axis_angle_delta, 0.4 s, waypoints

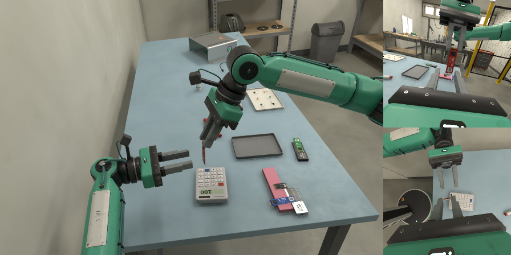R 558 -248 251, 21 41 -89, 89 -46 0, 21. L 593 -203 190, -49 -87 -1, -87 49 1, 36. Camera 161 102 682, 64 -49 -59, -66 -75 -8

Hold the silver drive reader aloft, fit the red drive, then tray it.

right position: 2.5 0.5 3.2; rotation: 0.31 -0.10 0.95 6.4; gripper: 0.0
left position: 1.0 0.5 1.4; rotation: -0.83 0.44 0.34 17.6
